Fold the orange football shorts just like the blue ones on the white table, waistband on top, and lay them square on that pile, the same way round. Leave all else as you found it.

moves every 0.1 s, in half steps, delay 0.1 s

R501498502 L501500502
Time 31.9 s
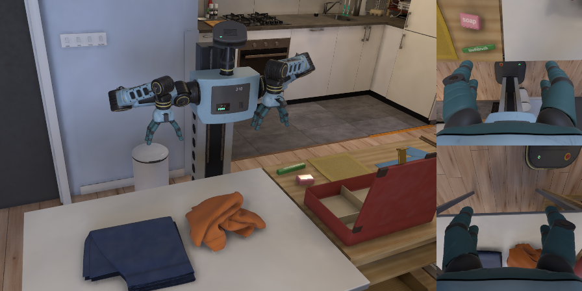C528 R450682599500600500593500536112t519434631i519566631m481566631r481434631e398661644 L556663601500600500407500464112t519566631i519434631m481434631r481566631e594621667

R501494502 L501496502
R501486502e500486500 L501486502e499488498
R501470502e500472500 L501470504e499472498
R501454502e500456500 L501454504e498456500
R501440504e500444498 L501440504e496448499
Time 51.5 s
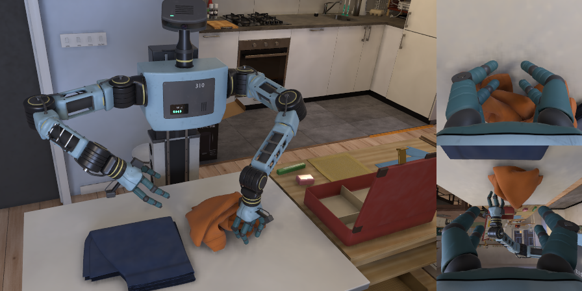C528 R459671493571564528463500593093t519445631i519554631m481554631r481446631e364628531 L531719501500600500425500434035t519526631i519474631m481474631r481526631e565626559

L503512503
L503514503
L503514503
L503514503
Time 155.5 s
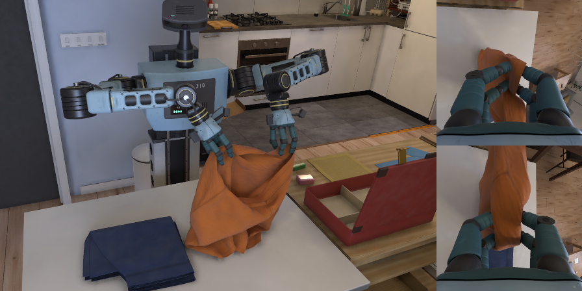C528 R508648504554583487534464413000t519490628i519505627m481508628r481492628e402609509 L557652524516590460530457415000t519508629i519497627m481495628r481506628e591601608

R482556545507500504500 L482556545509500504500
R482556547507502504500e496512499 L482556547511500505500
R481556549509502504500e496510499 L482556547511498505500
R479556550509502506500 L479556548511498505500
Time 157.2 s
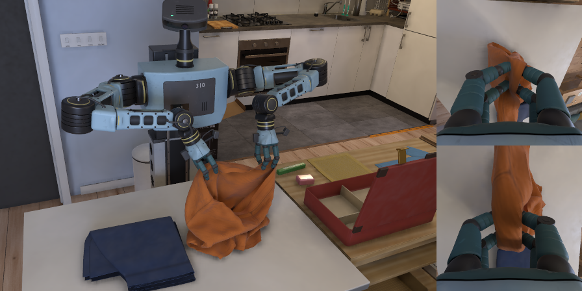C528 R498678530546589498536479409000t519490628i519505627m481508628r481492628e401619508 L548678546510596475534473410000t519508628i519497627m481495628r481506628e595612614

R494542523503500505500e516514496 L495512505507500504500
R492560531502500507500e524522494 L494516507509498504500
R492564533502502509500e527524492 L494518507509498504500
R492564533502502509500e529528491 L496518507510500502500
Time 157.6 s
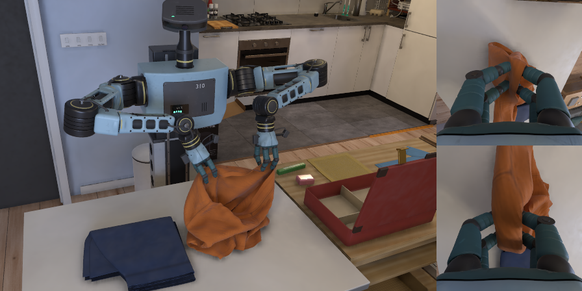C528 R498685533544590499536481409000t519490628i519505627m481508628r481492628e403620507 L548680546509597478535476409000t519508628i519497627m481495628r481506628e595613613

R492562533502502509500e529528493 L494520509510500502500
R492558531502500507500e528524495 L494518509511500505500
R490558530502500507500 L494520509511500505500
R493554529502500507500 L496518507511500505500
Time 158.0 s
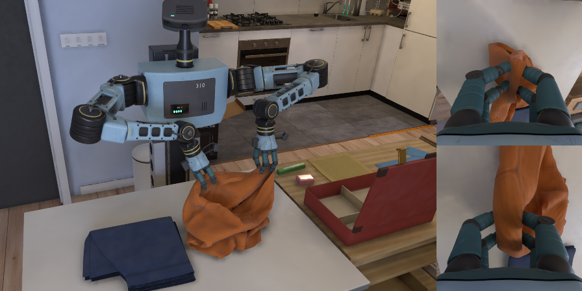C528 R497695538540592499536484408000t519490628i519505627m481508628r481492628e408625506 L547684547507598484535482408000t519508628i519497627m481495628r481506628e595612611

R493550527502502509500 L496518507509500504500
R494546525502502509500 L494518507509500504500
R494542525502502509500 L494520509509498504500
R495538521500500508500 L494520509510498502500
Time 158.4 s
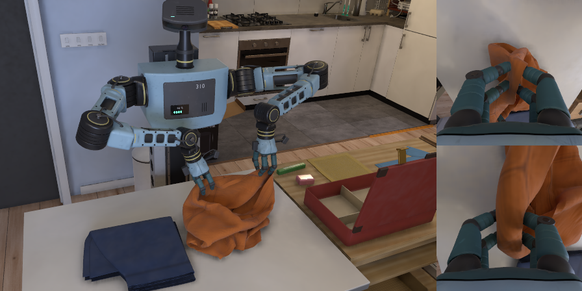C528 R496703542535594500536487408000t519490628i519505627m481508628r481492628e412629506 L546687548504599489536488407000t519508628i519497627m481495628r481506628e595613609

R493534519502500509500 L494520509512500503500
R494528515502500507500 L496518507512500503500
R495522513502502507500 L496518507511500505500
R498516510502502507500 L494518507509500504500
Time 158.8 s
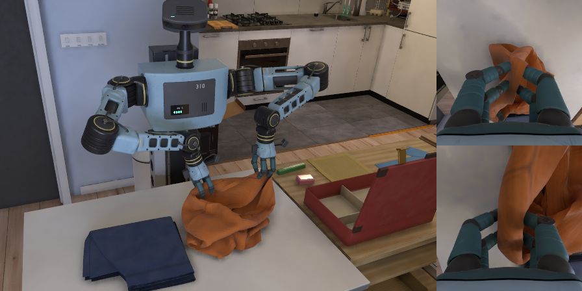C528 R495709545531595501536489407000t519490628i519505627m481508628r481492628e416633506 L546690550502600495536495407000t519508628i519497627m481495628r481506628e594614607

R498510508502502509500t500521488i500472480m500468477r500531478 L494518507509500504500
Rt500519490i500475483m500471480r500529481
Rt500518491i500476485m500473482r500527483 L497506505
Rt500513495i500483491m500480489r500520489 L497502503
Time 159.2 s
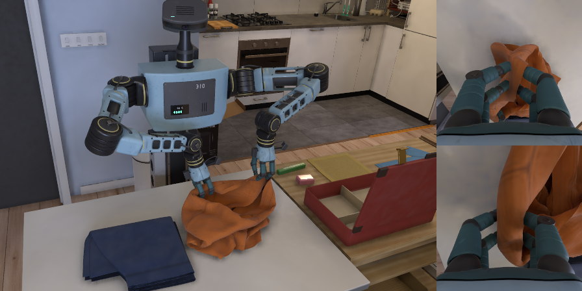C528 R495711546527596502536492407000t519490628i519505627m481508628r481492628e418634506 L545693551500600500536500407000t519508628i519497627m481495628r481506628e594615605

R498500501t500499500i500501500m500498499r500501499
Rt500490503i500514504m500512503r500488503 L498500501
Rt500488503i500517504m500515503r500485503
Rt500489503i500516504m500516503r500485503
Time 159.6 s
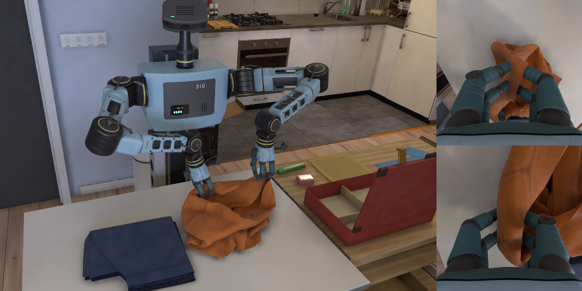C528 R495711546527596502536492407010t519485630i519511629m481512629r481488629e418634506 L545693551500600500536500407000t519508628i519497627m481495628r481506628e594615605

Rt500495500i500508501m500508501r500492501
Rt500499500m500502500r500498500
Rt500496500i500505500m500504500r500496500
Rt500496500i500504500
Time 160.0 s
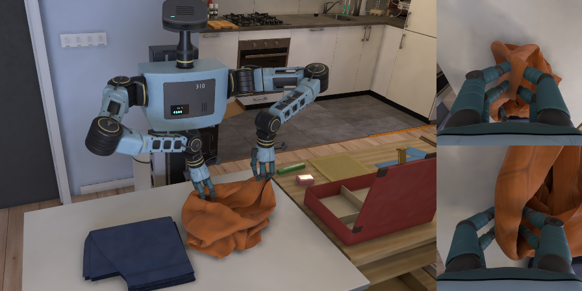C528 R495711546527596502536492407028t519478631i519522631m481522631r481478631e418634506 L545693551500600500536500407000t519508628i519497627m481495628r481506628e594615605

hold
hold
Rt500495500i500505500m500505500r500495500
Ri500505500r500495500
hold
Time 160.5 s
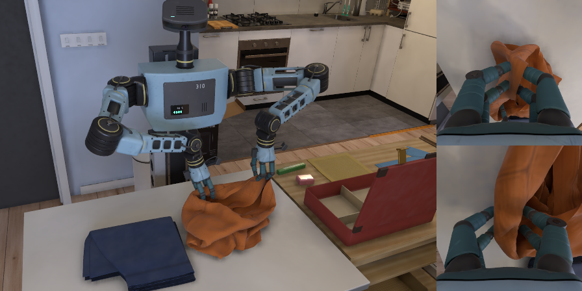C528 R495711546527596502536492407037t519473631i519527631m481527631r481474631e418634506 L545693551500600500536500407000t519508628i519497627m481495628r481506628e594615605

hold
Rt500495500i500505500m500506500r500494500
Ri500505500
hold
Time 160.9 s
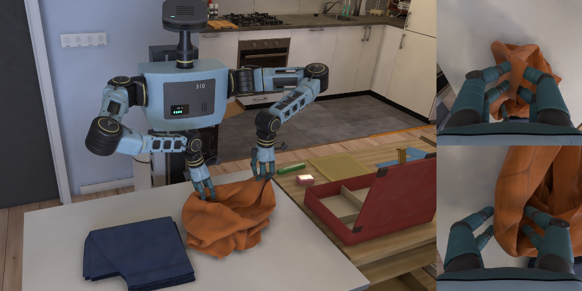C528 R495711546527596502536492407048t519467631i519532631m481532631r481468631e418634506 L545693551500600500536500407000t519508628i519497627m481495628r481506628e594615605

hold
Rt500495500i500506500m500506500r500495500
Rt500495500r500495500
hold
hold
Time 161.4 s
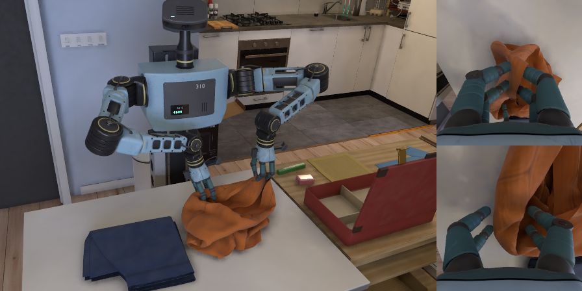C528 R495711546527596502536492407060t519462631i519538631m481538631r481462631e418634506 L545693551500600500536500407000t519508628i519497627m481495628r481506628e594615605

hold
R498490500501498504500
R498478500501498511500
R498460501503496513500
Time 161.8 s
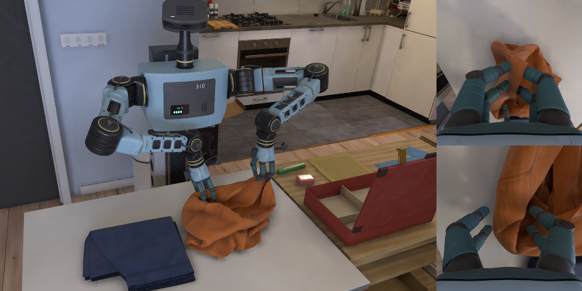C528 R494710546526597502536492407063t519460631i519540631m481540631r481460631e418634506 L545693551500600500536500407000t519508628i519497627m481495628r481506628e594615605

R496446501504496516500e517456498
R493440502504496517500e513456497
R493440502504494517500e517458498
R493450502501482513500
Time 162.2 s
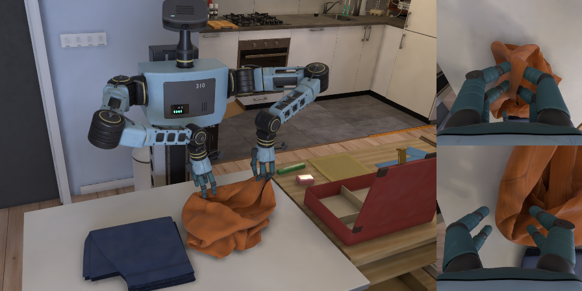C528 R494702546517598504539497408063t519460631i519540631m481540631r481460631e421628506 L545693551500600500536500407000t519508628i519497627m481495628r481506628e594614604

R494458500498470508500
R494464500497460505500
R494466500495454503500
R494466500495452503500
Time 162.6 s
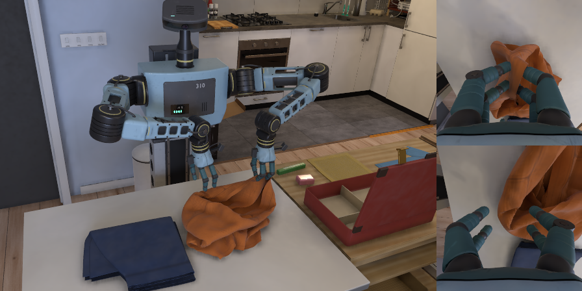C528 R493695546512599506553499415063t519460631i519540631m481540631r481460631e422623506 L545693551500600500536500407000t519508628i519497627m481495628r481506628e594614604

R494468500495452503500
R494470500495452503500
R494470500495452503500
R493472502497452503500
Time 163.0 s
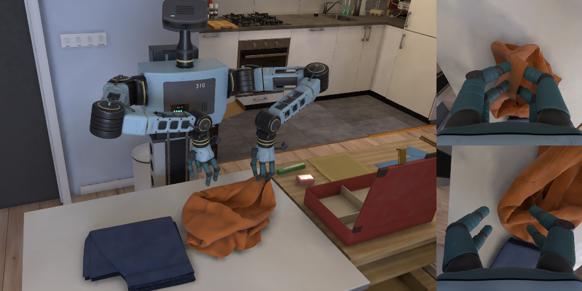C528 R492690546509599505574497433063t519460631i519540631m481540631r481460631e422620506 L545693551500600500536500407000t519508628i519497627m481495628r481506628e594614604

R494472500497450503500
R496474501495450503500e504482501
R494476500495452503500e509480504
R494478500495452503500
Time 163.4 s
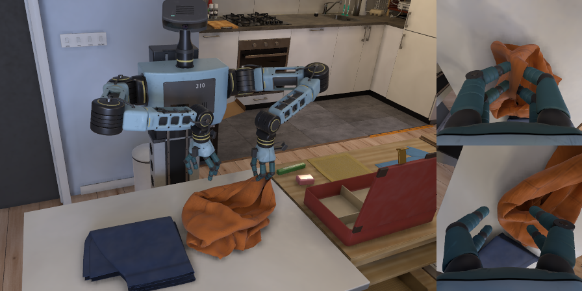C528 R491686546506600505590497456063t519460631i519540631m481540631r481460631e422618506 L545693551500600500536500407000t519508628i519497627m481495628r481506628e594614604

R494480500495452503500
R494482500495452503500
R494484500495452503500
R494486500495452503500
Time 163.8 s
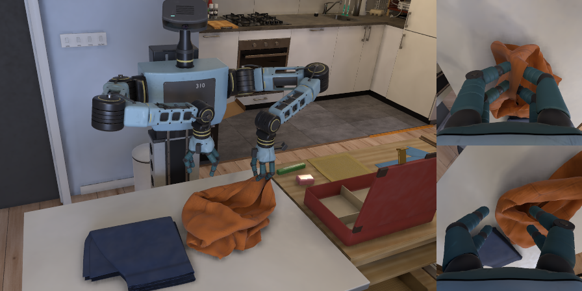C528 R490683545503600503598498481063t519460631i519540631m481540631r481460631e423615506 L545693551500600500536500407000t519508628i519497627m481495628r481506628e594614604

R496488501495452503500
R496490501495452503500
R496494501495454503500
R496496501498466501500
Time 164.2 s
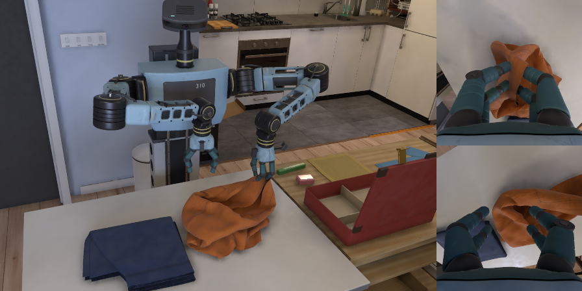C528 R490681545501600501600499508063t519460631i519540631m481540631r481460631e424615507 L545693551500600500536500407000t519508628i519497627m481495628r481506628e594614604

R496498501
hold
hold
hold
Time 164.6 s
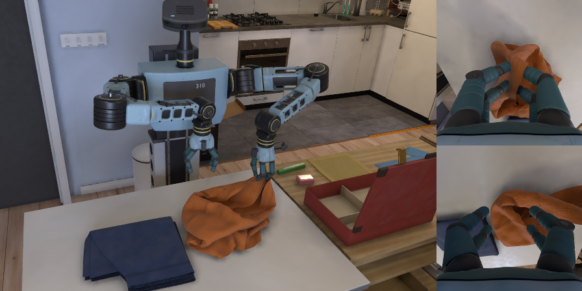C528 R490681545500600500598500520063t519460631i519540631m481540631r481460631e424615507 L545693551500600500536500407000t519508628i519497627m481495628r481506628e594614604

hold
R503506488500486500500t500501500i500499500m500499500r500501500
R510512478500472500500
R514518469500462500500t500504500i500493500m500493500r500507500
R515522467500458500500t500501500i500499500m500499500r500501500e502510499
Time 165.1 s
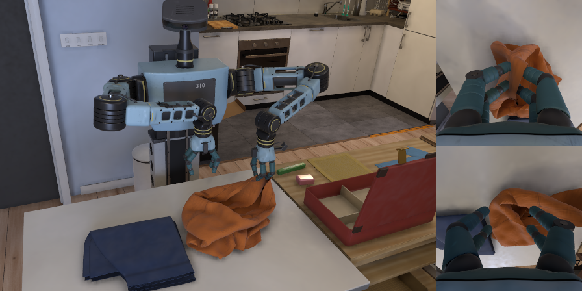C528 R491682543500600501596500528062t519461631i519539631m481539631r481461631e424615507 L545693551500600500536500407000t519508628i519497627m481495628r481506628e594614604

R515522467498456500500t500505499i500492499m500492499r500508499e504508499
R513524466498456500500t500501500i500499500m500499500r500501500e502510499
R512524468498456500500i500501500m500501500r500499500e504512499
R511526472500456500500i500502500m500502500r500498500
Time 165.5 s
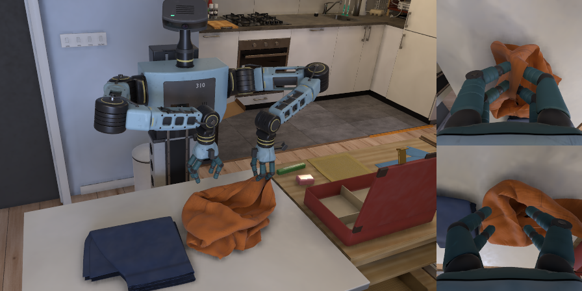C528 R493686537500600500586500550053t519464631i519534631m481534631r481466631e425617506 L545693551500600500536500407000t519508628i519497627m481495628r481506628e594614604

R511526474500456500500
R508528477500456500500t500501500i500498500m500498500r500502500
R507528479498456500500i500499500m500499500r500501500
R506528483499456498500
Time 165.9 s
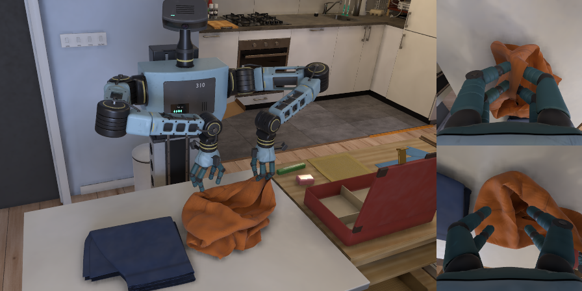C528 R496690533499600501571500570055t519464631i519535631m481535631r481465631e426620506 L545693551500600500536500407000t519508628i519497627m481495628r481506628e594614604

R503528486500456498500t500505499i500493499m500493499r500506499
R502530490500458500500t500501500i500499500m500499500r500501500
R500532494500470500500
R499532498
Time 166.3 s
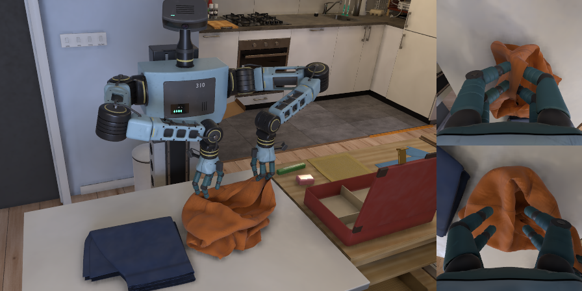C528 R497695531499600500553500585049t519467631i519532631m481532631r481468631e426622506 L545693551500600500536500407000t519508628i519497627m481495628r481506628e594614604

R499534498
R499536498
R497536497
R497536497e506514501
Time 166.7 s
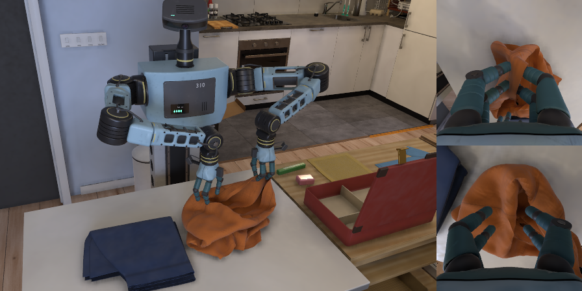C528 R497701530499600500549500587052t519466631i519533631m481534631r481467631e427625506 L545693551500600500536500407000t519508628i519497627m481495628r481506628e594614604

R496538499e506514501
R496542499e506516501
R496542499
R496540499
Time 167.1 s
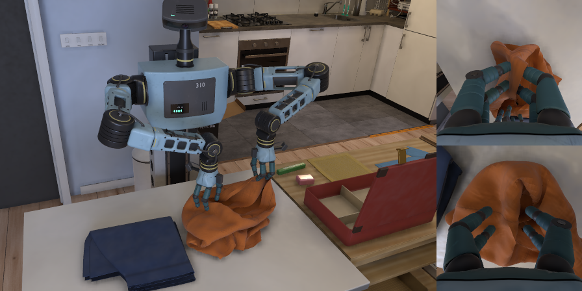C528 R497707530499600500549500587052t519466631i519534631m481534631r481467631e428628506 L545693551500600500536500407000t519508628i519497627m481495628r481506628e594614604

R496528499
hold
R498506501
hold
